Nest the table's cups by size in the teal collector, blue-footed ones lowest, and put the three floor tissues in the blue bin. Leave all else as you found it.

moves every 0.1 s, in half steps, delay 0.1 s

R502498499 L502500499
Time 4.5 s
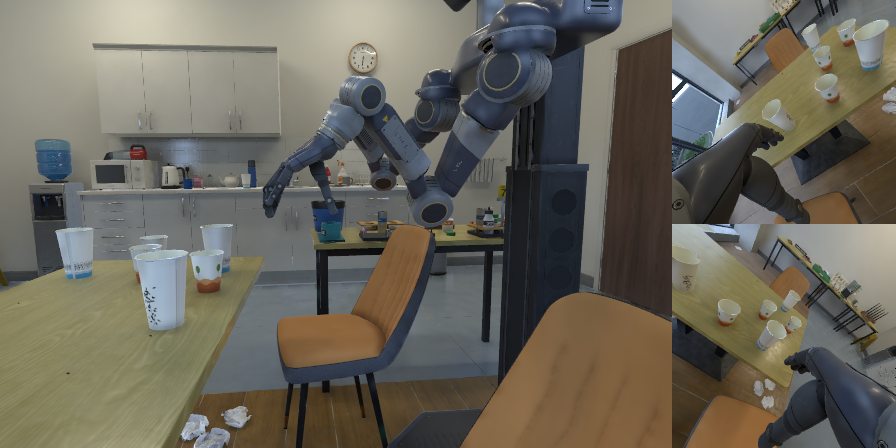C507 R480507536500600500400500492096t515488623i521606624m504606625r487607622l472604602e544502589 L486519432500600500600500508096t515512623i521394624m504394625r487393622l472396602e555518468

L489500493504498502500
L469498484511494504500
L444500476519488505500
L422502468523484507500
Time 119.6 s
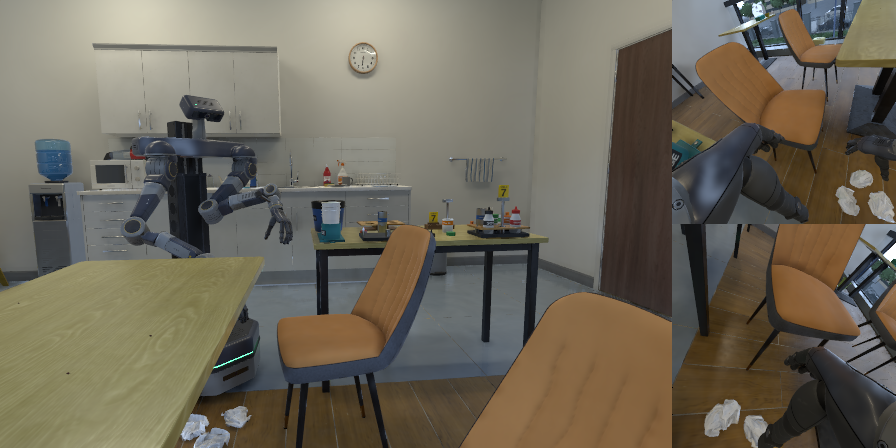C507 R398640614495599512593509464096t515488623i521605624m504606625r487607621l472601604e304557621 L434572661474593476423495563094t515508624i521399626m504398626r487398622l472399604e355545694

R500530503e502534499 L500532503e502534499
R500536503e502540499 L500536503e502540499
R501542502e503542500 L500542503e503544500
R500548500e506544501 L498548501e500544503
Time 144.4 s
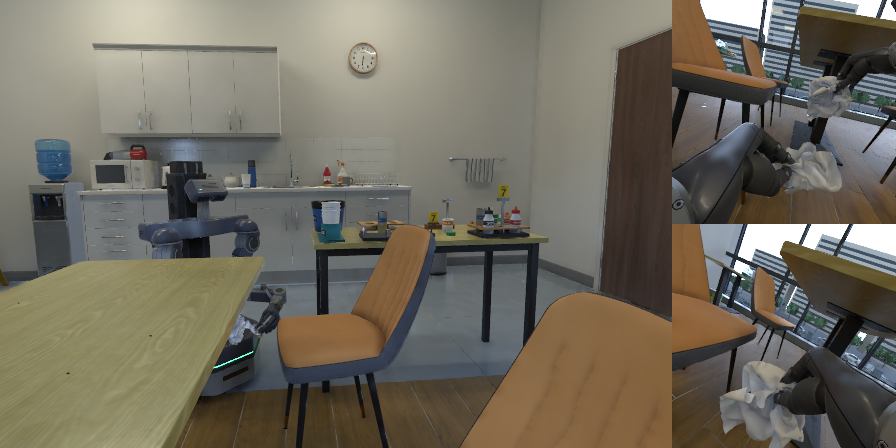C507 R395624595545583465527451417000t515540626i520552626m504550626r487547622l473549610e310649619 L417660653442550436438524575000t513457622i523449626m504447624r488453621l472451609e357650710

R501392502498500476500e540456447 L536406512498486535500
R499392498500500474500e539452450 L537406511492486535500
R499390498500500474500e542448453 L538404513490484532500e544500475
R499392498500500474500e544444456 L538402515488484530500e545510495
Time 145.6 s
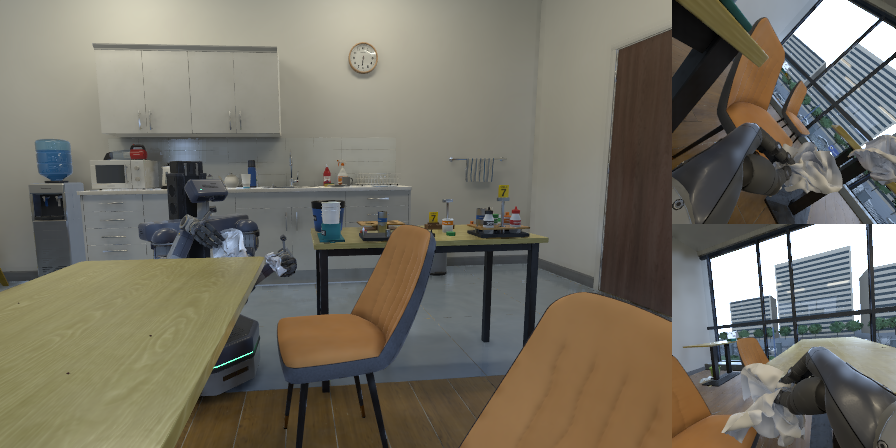C507 R396554593580548465495448415000t515540626i520551626m504550626r487547622l473549610e338607596 L439596662460507409408501540000t513456622i523449626m504446624r488453621l472451609e384641689

R500392500504504476500e536424499 L526398523496470501500e551440451
R500392497504506476500e534424504 L524398524498468501500e557432456
R502392496507506477500e529424507 L526396525500468500500t505477489i496518492m501507498e560426459
R504394486511502476500e526428513 L523396525500466497500e552420466
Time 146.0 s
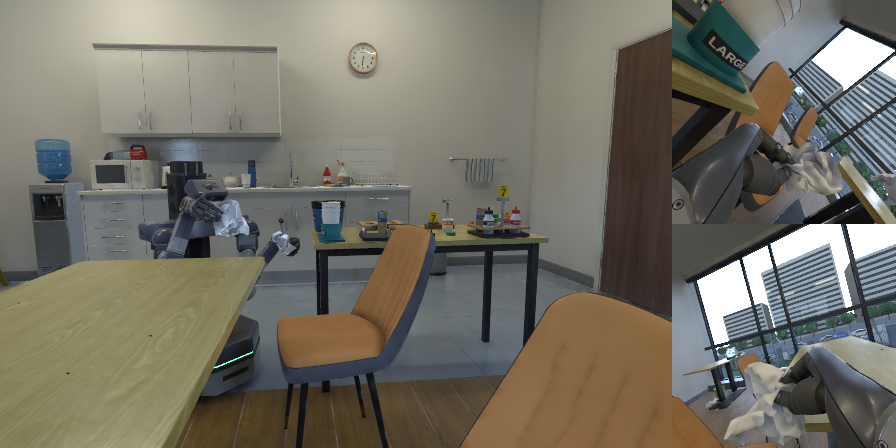C507 R397530592586535464483453413000t515540626i520552626m504549626r487547622l473549610e346590597 L446574667483504402402501517000t513456622i523449626m504446624r488453621l472451609e397626679

R509398472515498477500e521438514 L523396525502464496500e543412470
R514412450518494481500 L523396525503464497500
R518428436519490482500 L521398526505464496500
R516452441516488485500 L520400525506462495500
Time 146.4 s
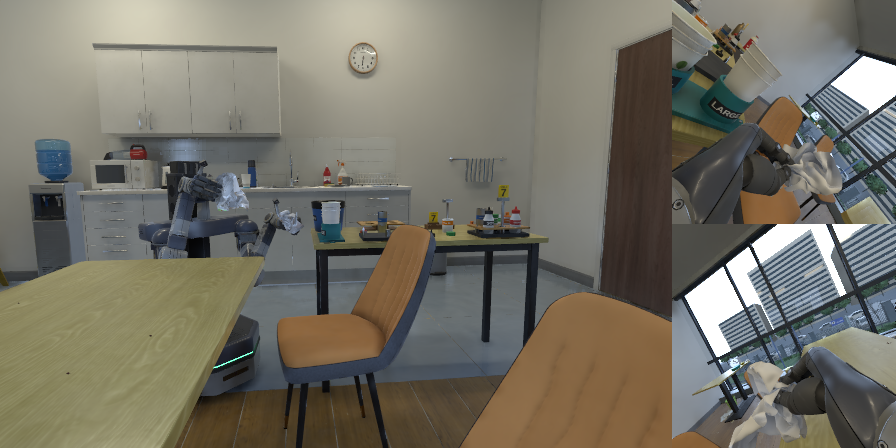C507 R400509584592526471480468407000t515540626i520552626m504549626r487547622l473549610e350577600 L452551672509507401400503491000t512456622i522449626m504446625r488453621l472451609e408607674

R512472457510490490500 L520402525508462494500e525422495
R505486478 L519404526508464494500e491416486
R501494494500500497500e500500500 L517406525508464494500e474418487
Re499502498 L516408523509464492500e493434498
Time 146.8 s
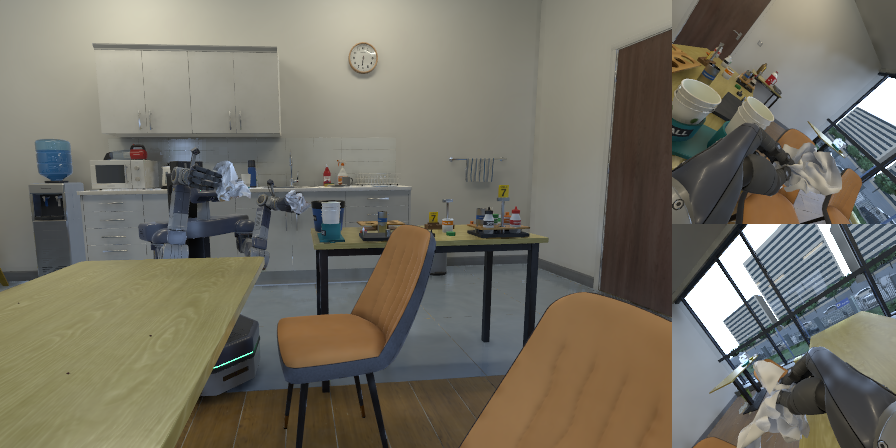C507 R402503576595522478484475404000t515540626i520552626m504549626r487547622l473549610e350576600 L458530678536512408407509464000t512456622i522449626m504446625r488453621l472451609e409588672

L518414522509466492500e515448509
R500500503500500500500 L514434517506474495500
L510454512503482497500
L505476506500492497500
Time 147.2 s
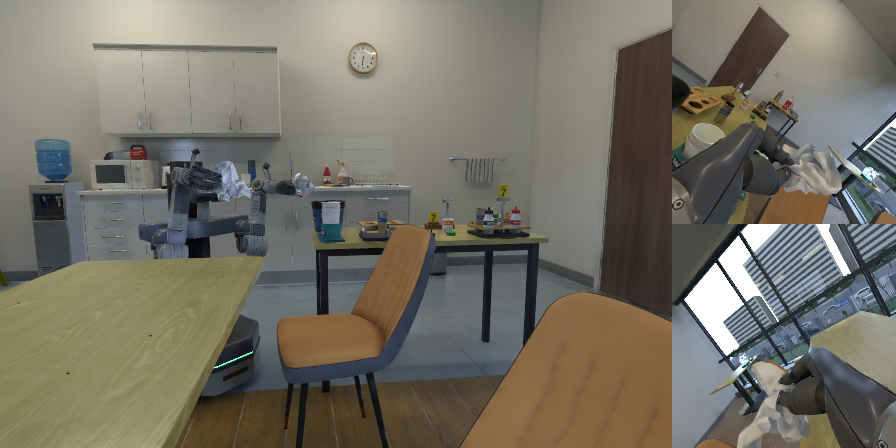C507 R402503576595522478483476404000t515540626i520552626m504549626r487547622l473549610e350576600 L462512682558516420418515444000t512456622i522449626m504446625r488453621l472451609e412578674

hold
hold
hold
hold
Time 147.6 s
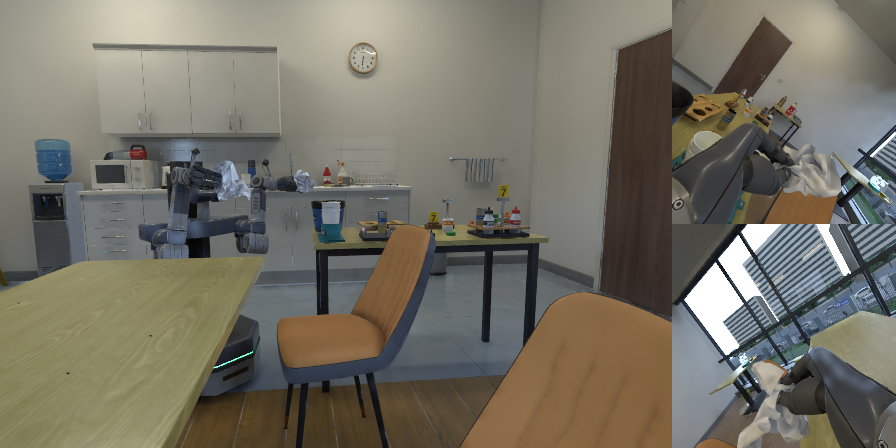C507 R402503576595522478483476404000t515540626i520552626m504549626r487547622l473549610e350576600 L463512682558515420419516444000t512456622i522449626m504446625r488453621l472451609e412578674

hold
hold
R498498504
hold
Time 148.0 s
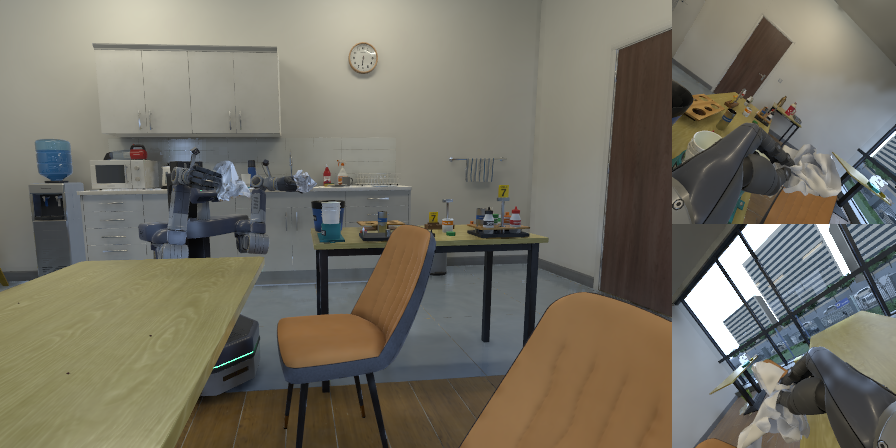C507 R402503577595522478483476404000t515540626i520552626m504549626r487547622l473549610e350576600 L462512682558515420419516444000t512456622i522449626m504446625r488453621l472451609e412578674

hold
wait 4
B500501505
B500502513
B501503523
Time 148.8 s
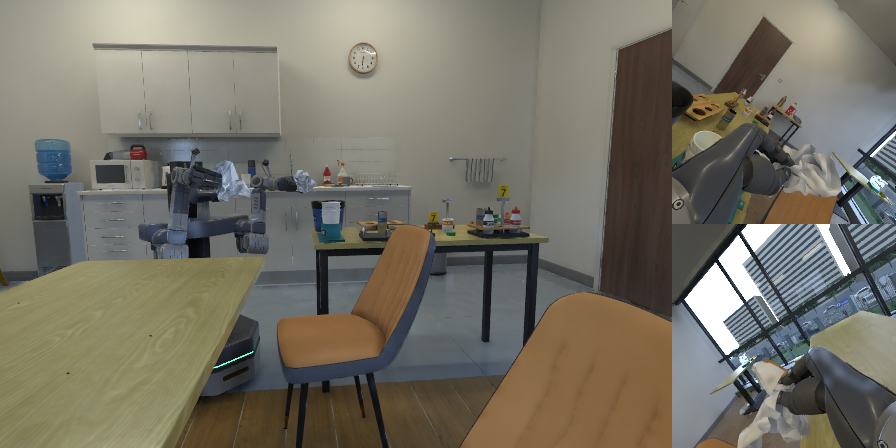C507 R405503578595522480485476404000t515540626i520552626m504549626r487547622l473549610e352576601 L463512685560515421420516442000t512456622i522449626m504446625r488453621l472451609e413578676

B502504533
B502505542
B501506549
B501507556
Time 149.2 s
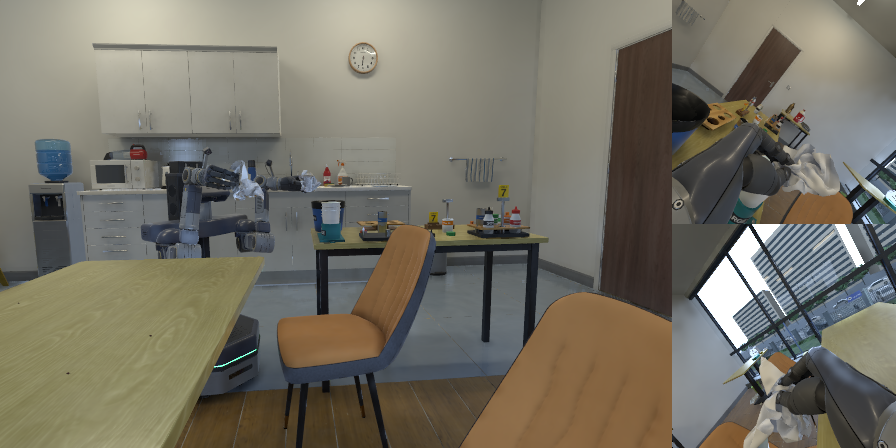C507 R420504587597522489495476403000t515540626i520552626m504550626r487547622l473549610e368576605 L468512699567515428426516435000t512456622i522449626m504446625r488453621l472451609e419578687

B502508563
B503509569
B503509573
B502509576
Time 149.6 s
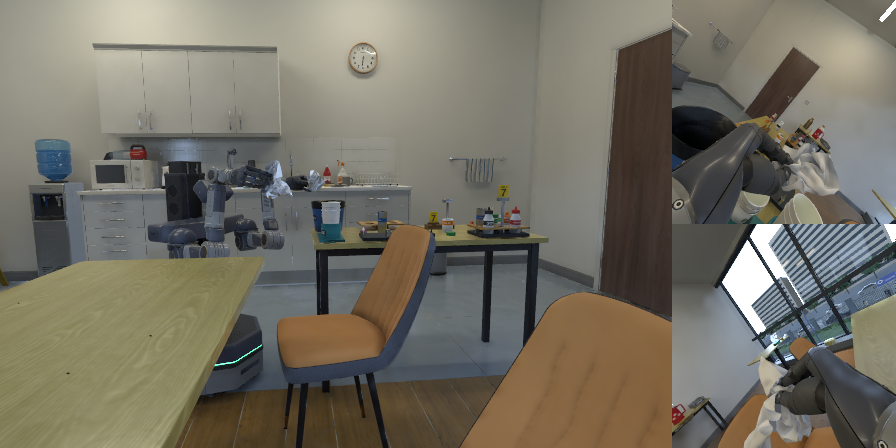C507 R447503609597522509514476404000t515540626i520552626m504550626r487547622l473549610e394576617 L472512728580515442440516421000t512456622i522449626m504446625r488453621l472451609e427578708

L497498503 B502510579
B502510580
B502510580
B502510578
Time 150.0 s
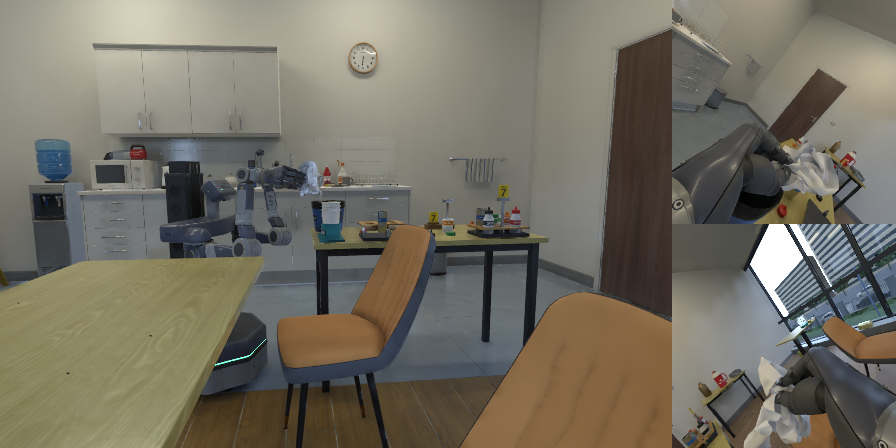C507 R474503642592522532537476410000t515540626i520552626m504550626r487547622l473549610e420576637 L468512764592515463461516409000t512456622i522449626m504446625r488453621l472451609e430578733

L497498503500498500500 B503510575
B503509572
B502508568
L497500500 B502508562
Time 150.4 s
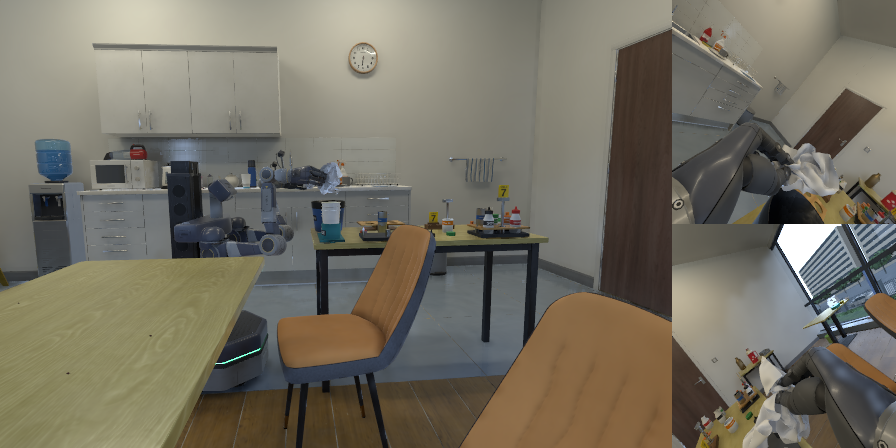C507 R491503678583522552556476421000t515540626i520552626m504550626r487547622l473549610e439576661 L458512796598515486483516403000t512456622i522449626m504446625r488453621l472451609e427578757

B502507554
L500500500 B501506547
B501505539
R497498500 B501504531
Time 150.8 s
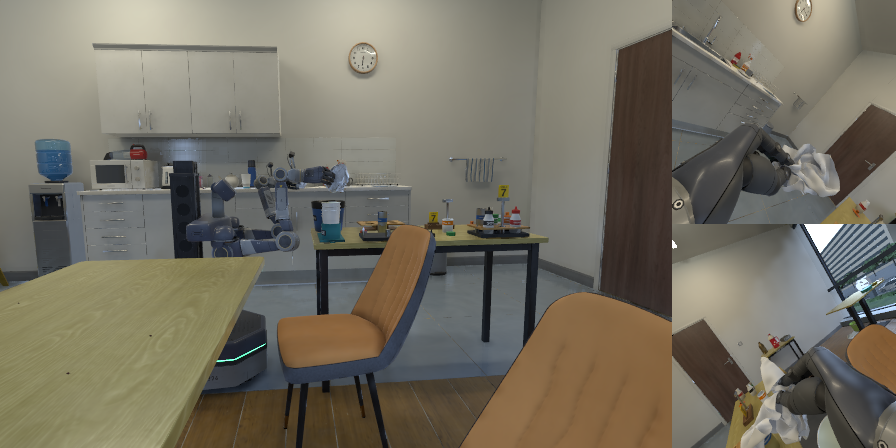C507 R497503706573522565568476431000t515540625i520552626m504550626r487547622l473549610e448576678 L446512816599515502499516401000t512456622i522449626m504446625r488453621l472451609e423578772

B501502521
B501501511
hold
hold
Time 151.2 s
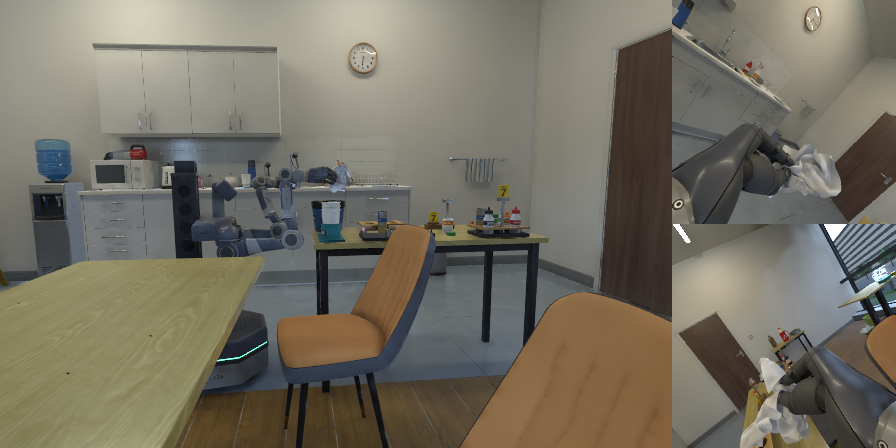C507 R498503715570522568572476435000t515540625i520552626m504550626r487547622l473549610e451576684 L441512823599515507505516401000t512456622i522449626m504446625r488453621l472451609e421578776

hold
hold
hold
hold
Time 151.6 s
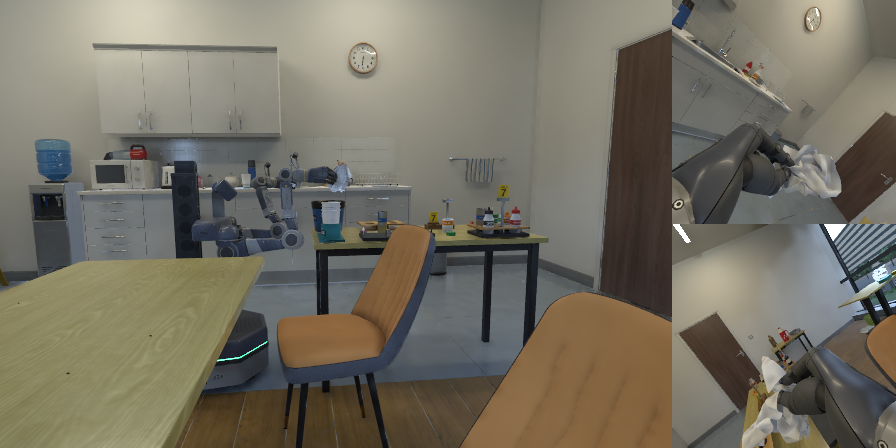C507 R498503715570522568572476435000t515540625i520552626m504550626r487547622l473549610e451576684 L441512823599515507505516401000t512456622i522449626m504446625r488453621l472451609e421578776

hold
hold
hold
hold
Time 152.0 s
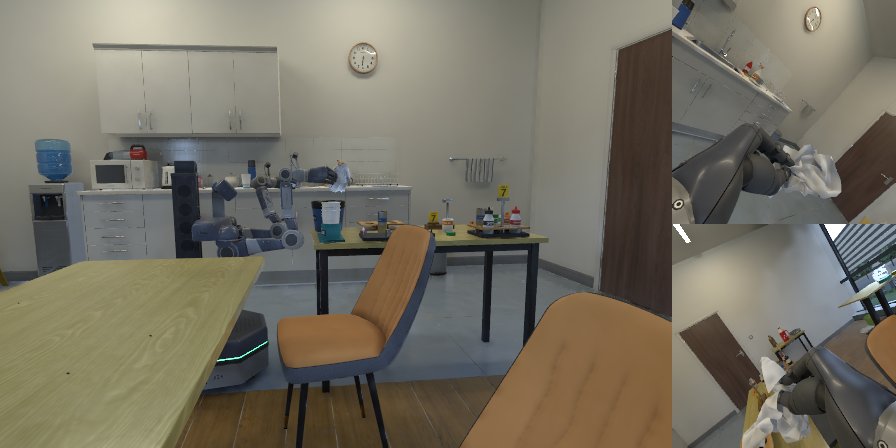C507 R498503715570522568572476435000t515540625i520552626m504550626r487547622l473549610e451576684 L441512823599515507505516401000t512456622i522449626m504446625r488453621l472451609e421578776

hold
hold
hold
L513496481505506503500
L531490462509512508500
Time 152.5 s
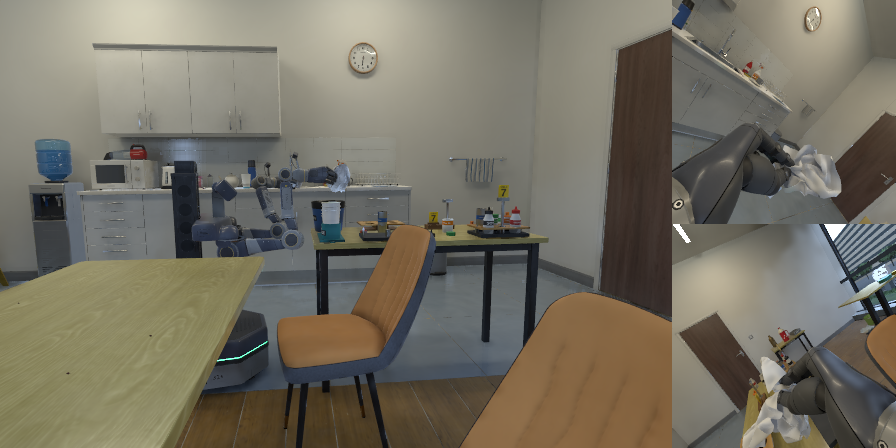C507 R498503715570522568572476435000t515540625i520552626m504550626r487547622l473549610e451576684 L442512822599516507504516401000t512456622i522449626m504446625r488453621l472451609e421578775

L549486443513518510500
L559482429517522512500
L565482422520524512500
L565482419522526511500
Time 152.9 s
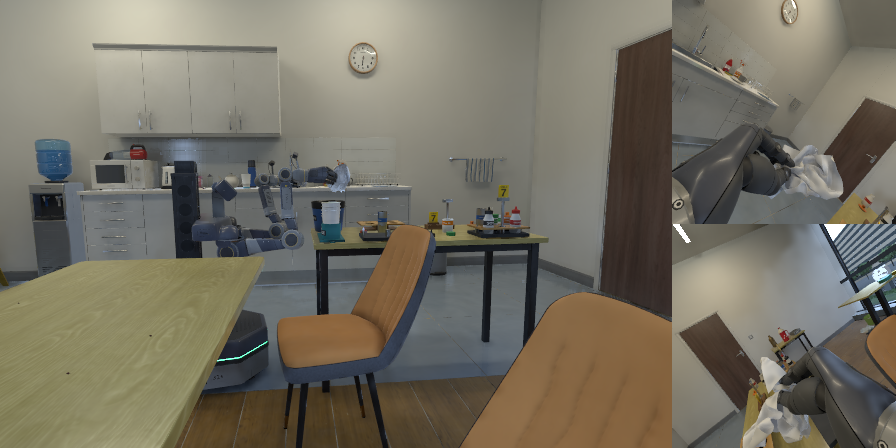C507 R498503715570522568572476435000t515540625i520552626m504550626r487547622l473549610e451576684 L453509808597524495488527405000t512456622i522449626m504446625r488453621l472451609e420578770

L567486420523526510500
L568490422523526510500
L566500429524526511500
L562510437524524514500m500507496
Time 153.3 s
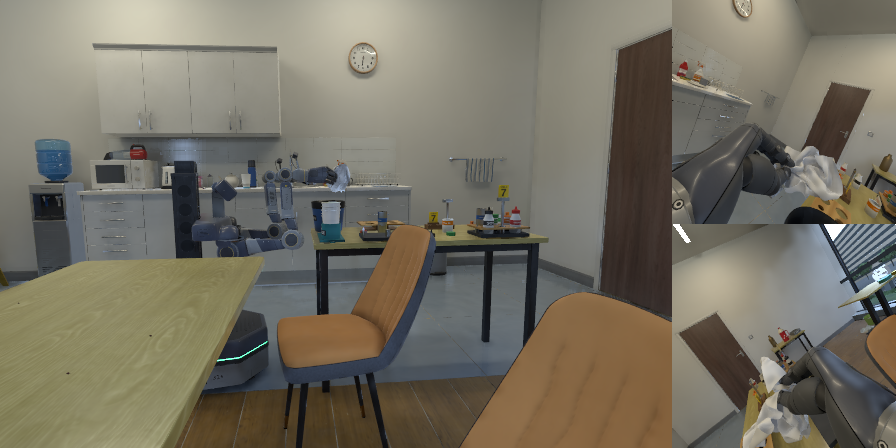C507 R498503715570522568572476435000t515540625i520552626m504550626r487547622l473549610e451576684 L471507788591536480465543417000t512456622i522449626m504446625r488453621l472451609e419578767

L558524448522522518500
L553534454522522521500
L549542463520520522500
L546552468519516523500
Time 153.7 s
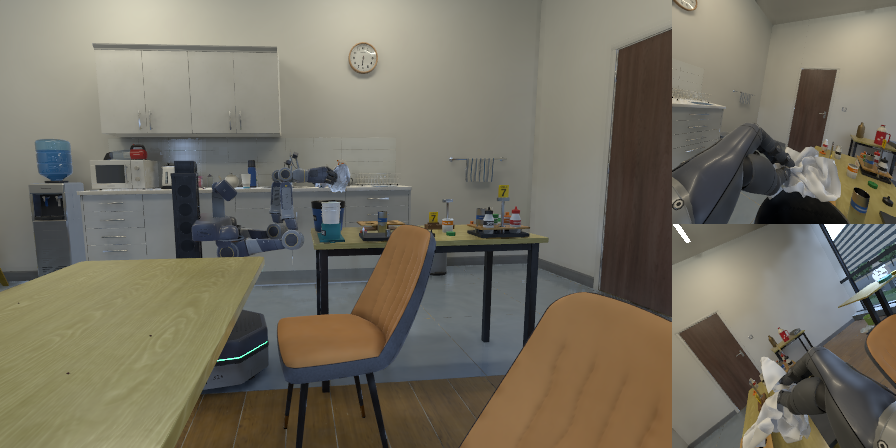C507 R498503715570522568572476435000t515540625i520552626m504550626r487547622l473549610e451576684 L482513778582551474447549430000t511456622i522449626m503446625r488453621l472451609e419578767

L534566475515512519500
L520572484510508512500
L509564492
L502548499
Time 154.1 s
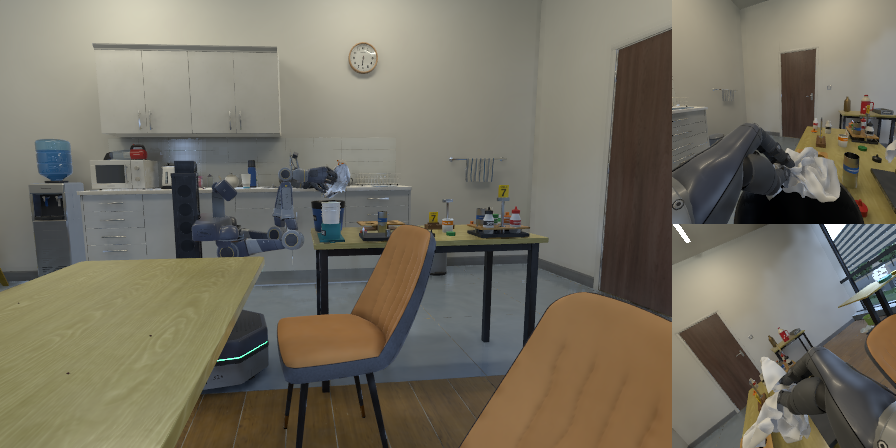C507 R498503715570522568572476435000t515540625i520552626m504550626r487547622l473549610e451576684 L488530773572564474436548440000t511456622i522449626m503446625r488453621l472451609e420587766

L497524503
L497506503
hold
hold
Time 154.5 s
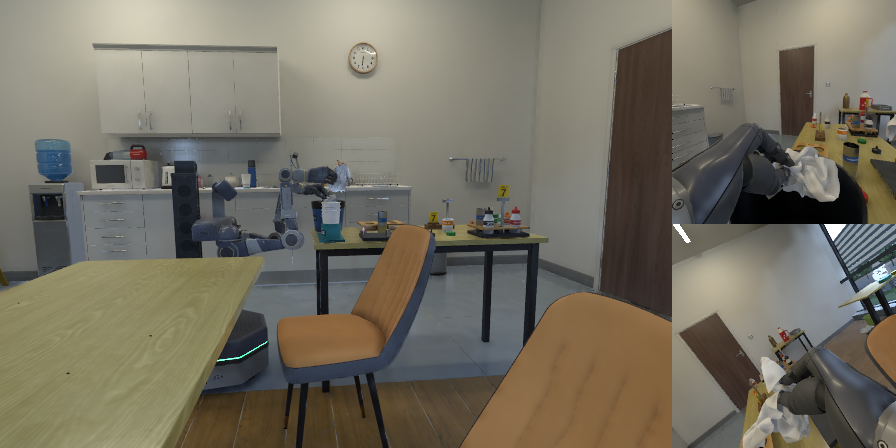C507 R498503715570522568572476435000t515540625i520552626m504550626r487547622l473549610e451576684 L488534773573564474436548440000t511456622i522449626m503446625r488453621l472451609e420590766

hold
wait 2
L496498501
hold
hold
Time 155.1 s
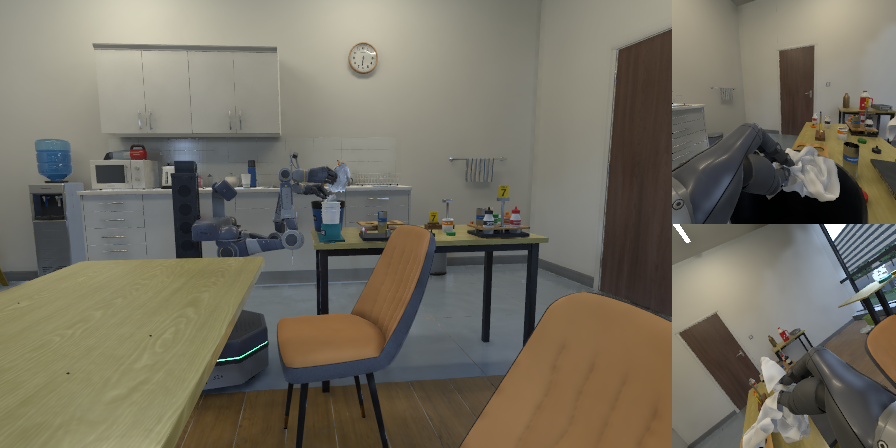C507 R498503715570522568572476435000t515540625i520552626m504550626r487547622l473549610e451576684 L488533773572564474436548440000t511456622i522449626m503446625r488453621l472451609e420590766

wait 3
Lt507478490m501507497l500499500
Lt505494498i499502499m500495501r498488503l496490502
Lt503527505i500472503m500475503r498467505l495467502
Lt504548503i500455501m500456501r497451501l499454496
Lt504551501i499457499r501463499l502465495
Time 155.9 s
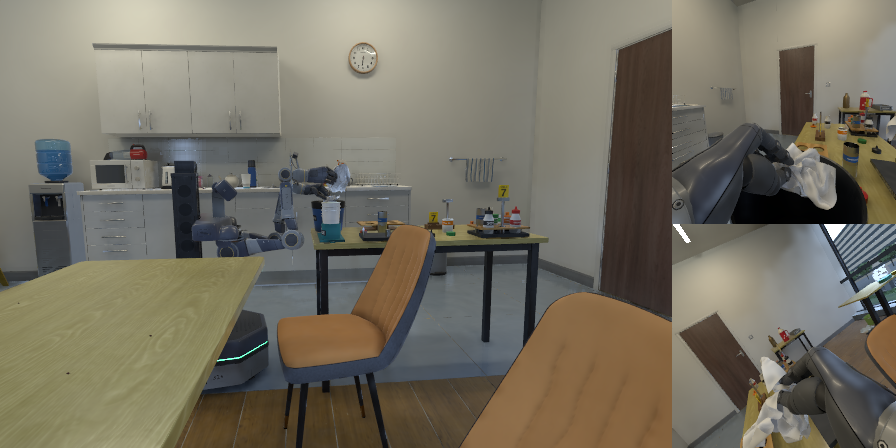C507 R498503715570522568572476435000t515540625i520552626m504550626r487547622l473549610e451576684 L488533773573564474436548440036t514476627i522427629m503423628r485423626l467422612e420590766

Lt501533498i499473497r503481497l503482495
Lt500513498i499488498m501491498r503490497l503490496
Li500495499
Lm500498499
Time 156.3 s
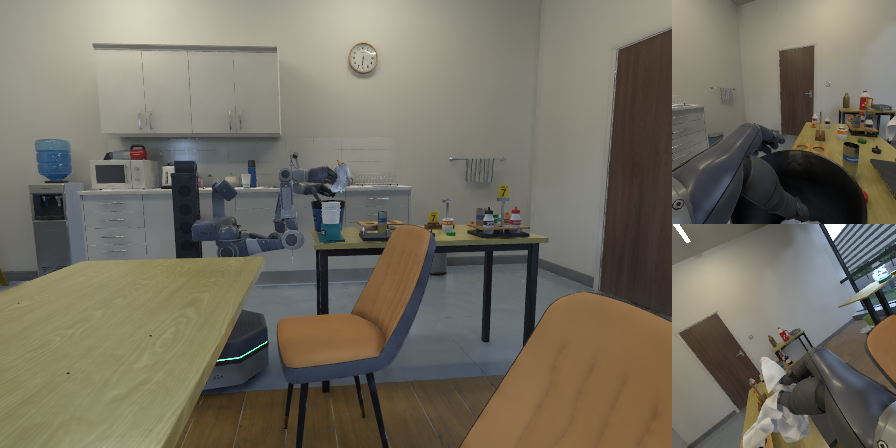C507 R498503715570522568572476435000t515540625i520552626m504550626r487547622l473549610e451576684 L488533773572564474436548440094t515508624i521400626m504399626r488400622l472401605e420590766

hold
hold
hold
R493498523494492499500 L497474503
R488496548490484498500 L495452507
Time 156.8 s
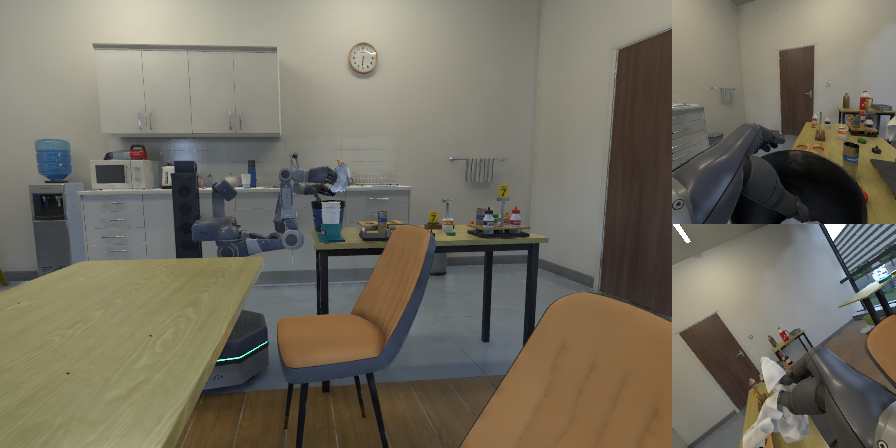C507 R498503718567523571574474438000t515540625i520552626m504550626r487547622l473549610e451576684 L488530773572564474436548440093t515508624i521400626m504399625r488398622l472399604e420588766

R482494573486478496500 L489442524494498499500
R482494589481472495500 L482446545492496499500
R480492599479470494500 L473462571486496496500
R478494600481468492500e497488531 L463482591481494495500
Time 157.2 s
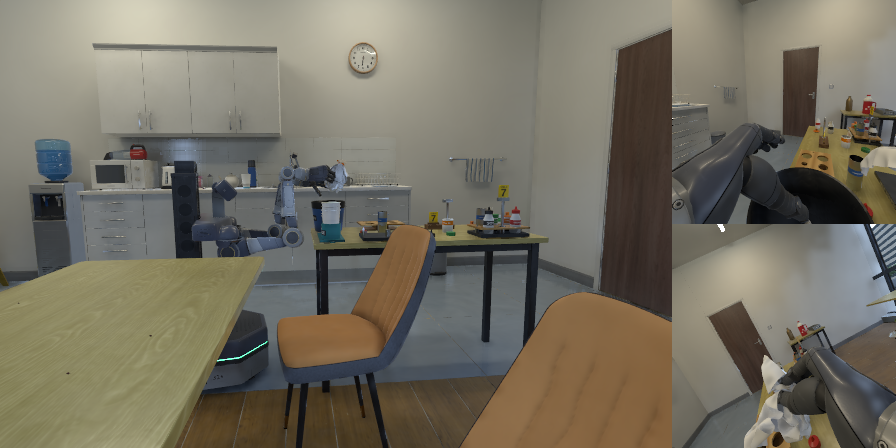C507 R494503735554530578583465456000t515540625i520552626m504550626r487547622l473549610e450574691 L485521782574561471438544435093t515508624i521400626m504399625r488398622l472399604e420578770

R483502596479468494500 L461498601479492496500
R488512590478470495500 L462510600480490498500
R492526586476472496500 L469530595481488502500
R497538579475474497500 L474550588481488505500
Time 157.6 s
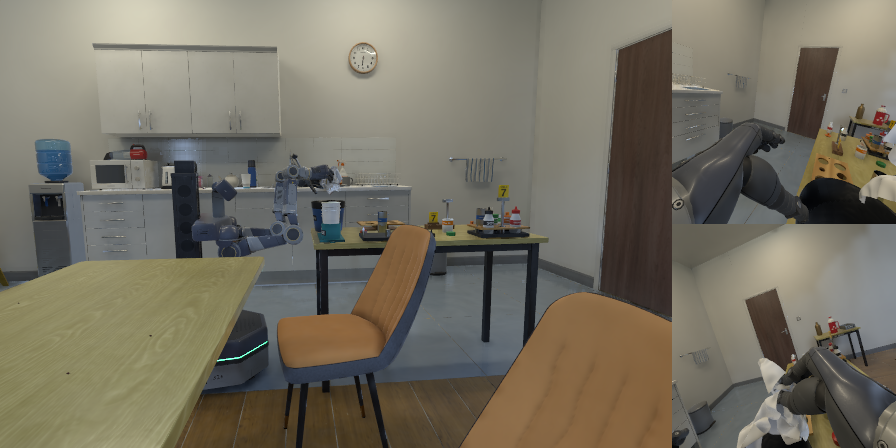C507 R491507758535544583589456486000t515540625i520552626m504550626r487547622l473549610e449572698 L477525806577555468444533424093t515508624i521400626m504399625r488398622l472399604e422578778

R500556564477478500500 L485568574482486509500
R502572547483484501500 L493576558484486513500
R502580524490492500500 L496564539489488512500
R498580510494496499500e508570488 L496544527492492506500
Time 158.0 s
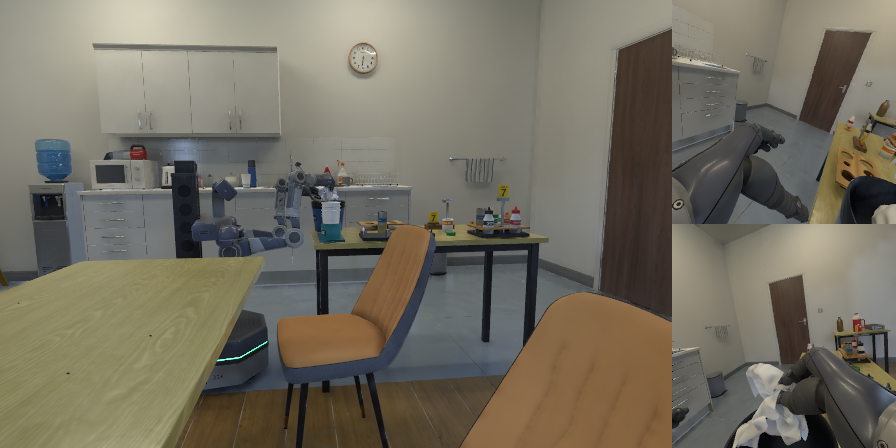C507 R491522767527553580589455499000t515540625i520552626m504550626r487547622l473549610e450581701 L475538817576557468449521416093t515508624i521400626m504399625r488398622l472399604e423586782

R498566501e506560485 L496520511497496503500e500512497
R499548498 L497504503
R496524498 L497496500500500500500
hold
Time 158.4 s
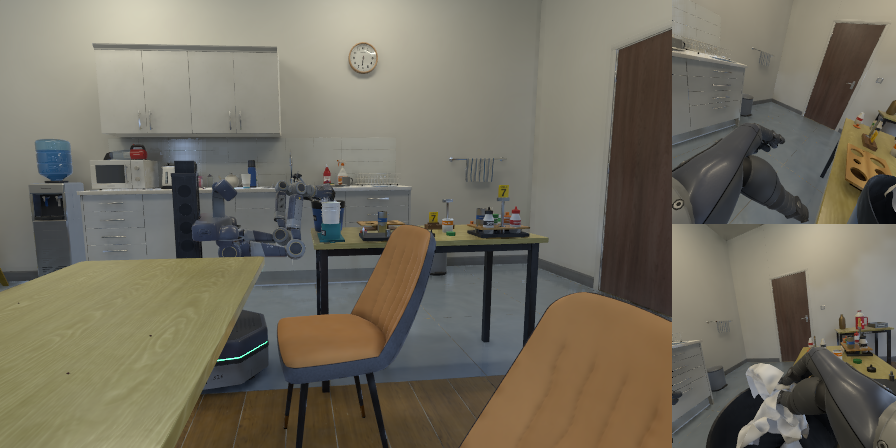C507 R491533767527554580589455500000t515540625i520552626m504550626r487547622l473549610e451591699 L475541819575558468450519415093t515508624i521400626m504399625r488398622l472399604e423588782

hold
hold
hold
hold
